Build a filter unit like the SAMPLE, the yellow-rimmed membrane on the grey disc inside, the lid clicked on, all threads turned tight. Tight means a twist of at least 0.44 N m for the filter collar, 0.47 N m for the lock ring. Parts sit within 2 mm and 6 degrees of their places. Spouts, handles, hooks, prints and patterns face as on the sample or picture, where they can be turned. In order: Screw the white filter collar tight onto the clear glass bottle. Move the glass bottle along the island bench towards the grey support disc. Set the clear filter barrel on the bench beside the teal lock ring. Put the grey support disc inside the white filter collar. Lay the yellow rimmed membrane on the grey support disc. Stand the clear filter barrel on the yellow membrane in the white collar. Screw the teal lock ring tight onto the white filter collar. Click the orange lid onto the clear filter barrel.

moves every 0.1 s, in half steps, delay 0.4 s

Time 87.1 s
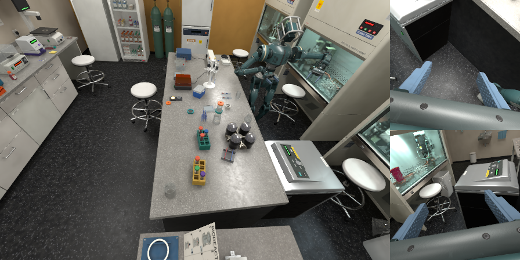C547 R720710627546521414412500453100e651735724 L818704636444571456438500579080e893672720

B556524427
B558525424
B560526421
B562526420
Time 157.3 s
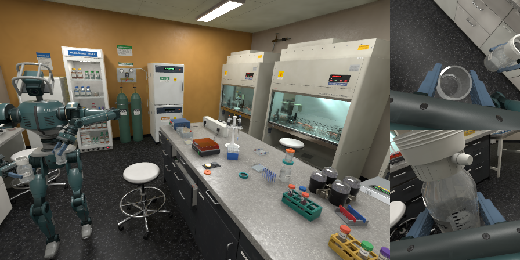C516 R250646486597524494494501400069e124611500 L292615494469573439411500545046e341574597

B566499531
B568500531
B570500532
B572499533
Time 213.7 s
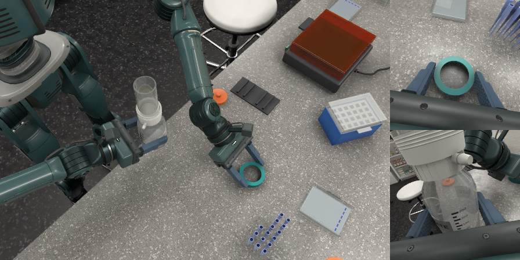C560 R478690353580524554556501417068e373655287 L539711330560564452437500422067e486646423

hold
L497476500500502500500e511480506
L497450500500506500500e520464517
L494424503500510500500e527452532
L487408504500516500500e530442544
L484398504500520500500e528434545
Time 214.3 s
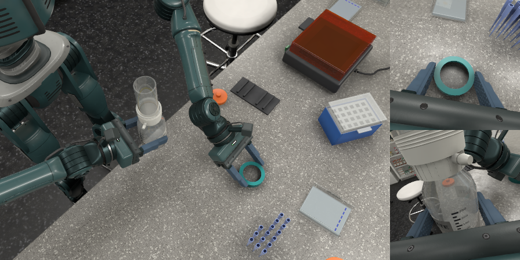C560 R478690353580524554556501417068e373655287 L539711330559565452437500422067e486646423

L483396506501520501500e523434540
L483394506501520501500e517436540
L484394504500520500500e513438538
L482396507500520500500e509440531
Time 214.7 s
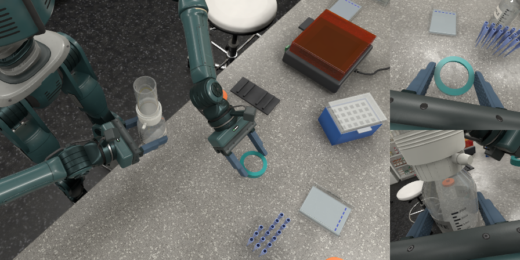C560 R478690353580524554556501417068e373655287 L537693331555564446430500429067e491636429

L477398509500522500500e504442538
L468400513499524501500e503448540
L458406520499524501500
L446412528500524500500
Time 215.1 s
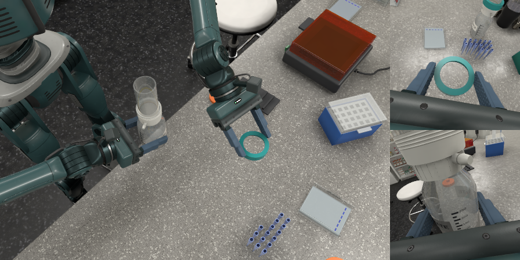C560 R478690353580524554556501417068e373654287 L533670332546564439420501440067e495622438

L437424536501526501500
L427436540501526501500
L417450544500526500500
L410466548500526500500e493486561
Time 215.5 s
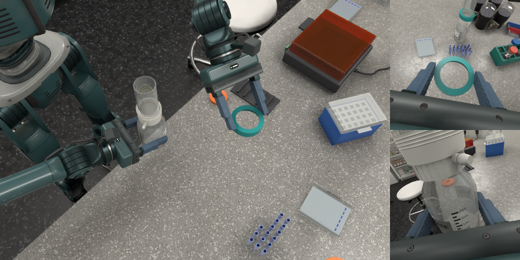C560 R478690353580524554556501417068e373655287 L525648336534564431410500456067e496611447

L408478553501524501500e492490559
L407490554501522501500e490496555
L405498553500522503500e490504555
L405500553499520501500e489506551
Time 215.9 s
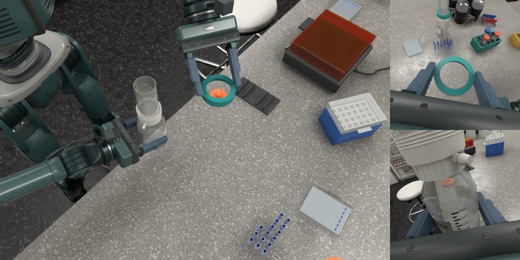C560 R478690353580524554556501417068e373655287 L508635345520564426403501474067e495605459

L408502553500520500500e487502547
L425502544501516501500
L446502531501512501500
L470502516
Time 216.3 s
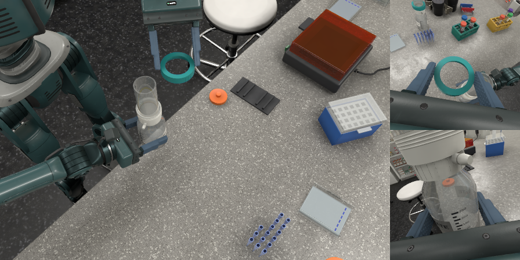C560 R478690353580524554556501417068e373655287 L487633357507564424400500491067e493604472

hold
hold
hold
L500504477
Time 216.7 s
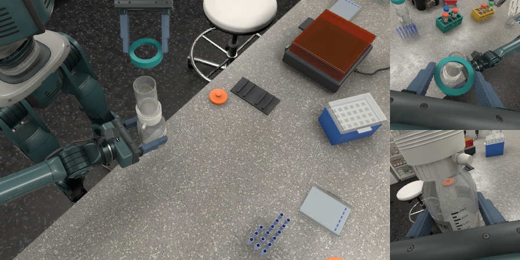C560 R478690353580524554556501417068e373654287 L473633366499564423400501501067e491605480

L501506453
L500510441
L498512442
L500514460
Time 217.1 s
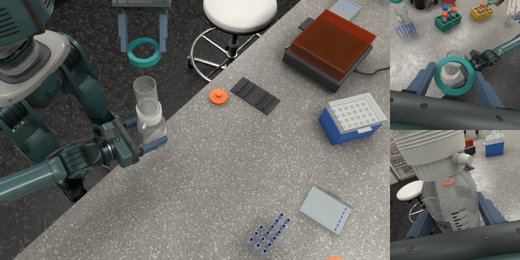C560 R478690353580524554556501417068e373654287 L473633365499564424400500501067e491605480

L501518479
L500520492e501502493
L499522499
L499522501
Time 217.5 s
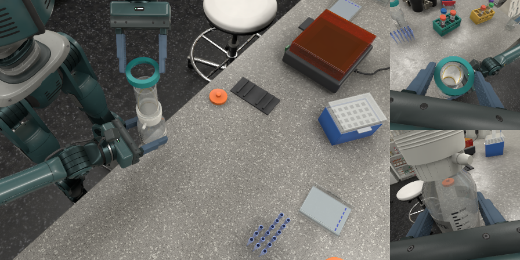C560 R478690353580524554556501417068e373654287 L472636353499565424400500502067e494604468

L500522500
L501524501
L500522500
L499514501
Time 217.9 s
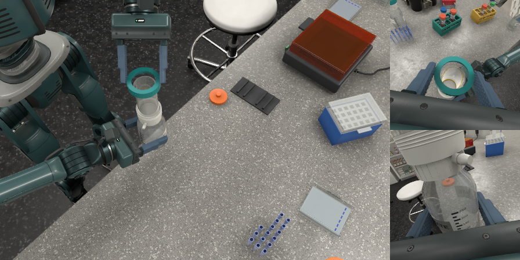C560 R478690353580524554556501417068e373655287 L473640351499564424400500501067e495605465

hold
hold
L500520500
L500542500
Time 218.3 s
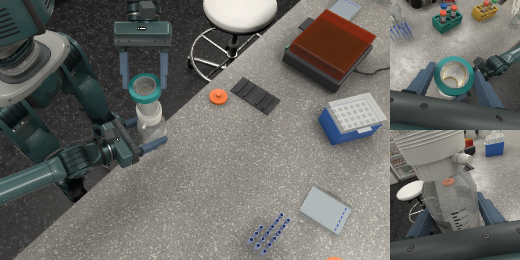C560 R478690353580524554556501417068e373655287 L473645351499564424400500501067e495608465

L499554501500502500500
L499554501e503524497
L500544500
L499532499
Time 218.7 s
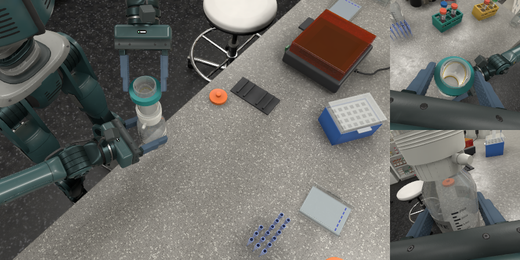C560 R478690353580524554556501417068e373655287 L473648351499564424400500501067e495609465

L499524501
L499522501
L500514500
hold
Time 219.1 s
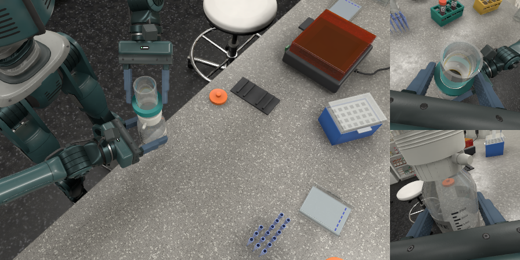C560 R478690353580524554556501417068e373655287 L473659351498564423400500502067e496615464

hold
hold
L499500501500500500517
hold
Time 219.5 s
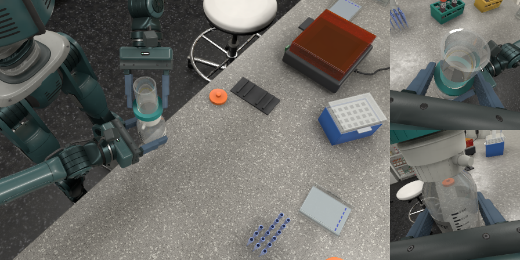C560 R478690353580525554556500417069e372655287 L473662351499564423400500502067e496617464

hold
hold
L501496499504500499500
L501490499511500500500
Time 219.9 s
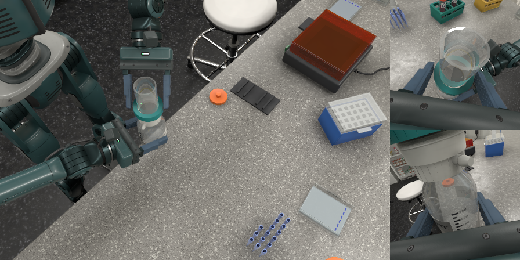C560 R478690353580524554556501417068e372655287 L472662351498564423400500502077e496617464

L500490497520500500500
L500494500530500498500e497452455
L499500501538500498500
L499500501540498500500
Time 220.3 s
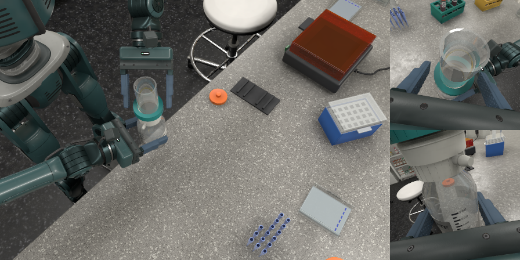C560 R478690353580524554556501417068e373655287 L473661351499566425400500502084e496617464

L499502501537500500500
L500502503538500498500
L500502503538500498500
L500502503538500498500
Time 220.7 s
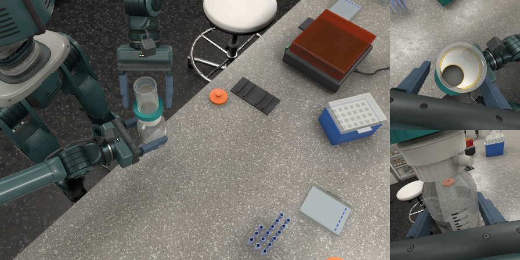C560 R478690353580524554556501417068e373655287 L472661351499582443400500502084e496608455

L500502503538500498500
L499502504537498500500
L499502504534498500500
L500502503527500498500
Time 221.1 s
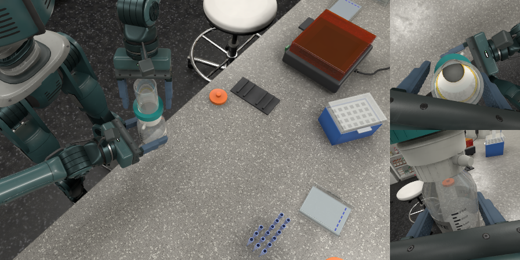C560 R478690353580524554556501417068e373655287 L473661352499595469400500502084e494602443

L500502500517500500500
L500500500
L499500501501500499500
hold
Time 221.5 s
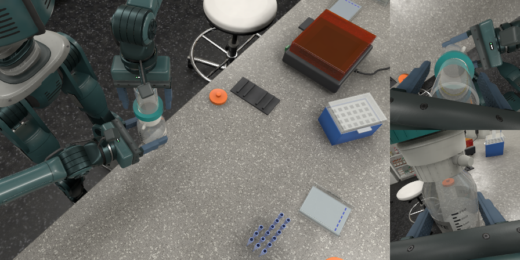C560 R478690353580524554556501417068e373655287 L472662353500600495400500502084e490599430

hold
L501506499500500500494
L504510499500494500500
L503508500499460501500
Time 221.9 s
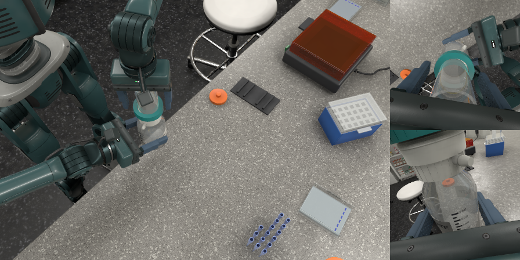C560 R478690353580524554556501417068e373655287 L472662353500600500400500502084e488598426

L500502500499424501500e494484500
L500498500500408500500
L500498500499404499500
L500500500497404500500
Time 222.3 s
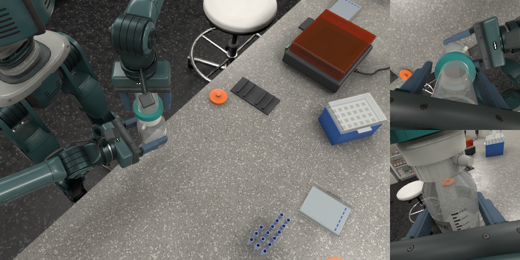C560 R478690353580524554556501417068e373655287 L473663353500600500400500496078e488599425

L499500501499404501500
L500500500500404500500
L500498500500406500500
L500500500499406501500e489476497
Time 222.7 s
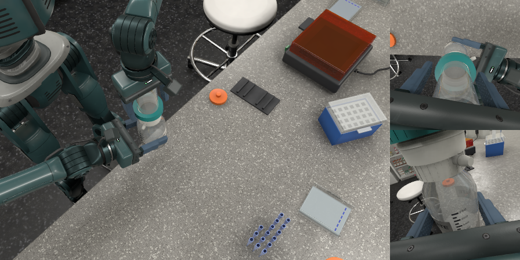C560 R478690353580524554556501417068e373655287 L473663353500600500425500434078e487595425

L500500500497404500500
L500500500500404500500
L499498499500404500500
L499498499499404501500
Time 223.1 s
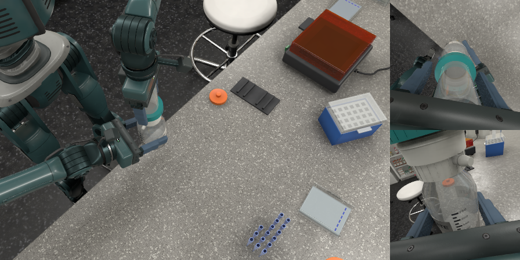C560 R478690353580524554556501417068e373655287 L473663353500600500488500401078e486592425

L499498501499412501500
L501500501500444500500
hold
L500500500500498500500
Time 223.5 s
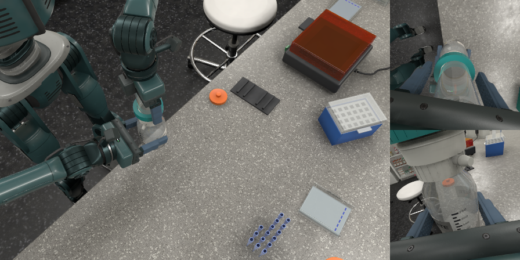C560 R478690353580524554556501417068e373655287 L473663352500600500557500418078e483587424

hold
L499500501500500500483
hold
hold
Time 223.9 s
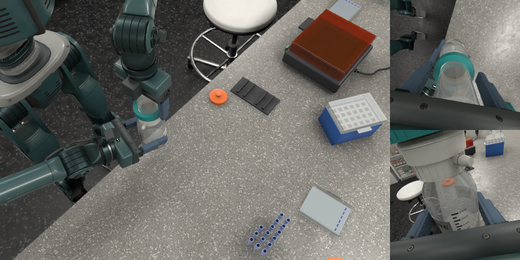C560 R478690353580524554556501417068e373655287 L473663353500600500581500441078e481585423

hold
hold
hold
L500500500500500500492
hold
